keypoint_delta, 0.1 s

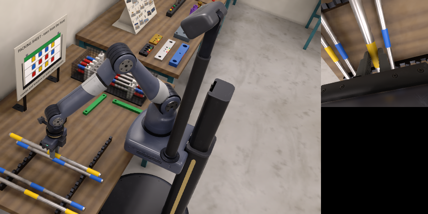R -205 1212 1020, 0 100 -1, 36 0 93, 19. Base. Camera 2137, 14 64 76, 98 -21 0

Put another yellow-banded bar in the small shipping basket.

R505455517507500517493500482 B500500500
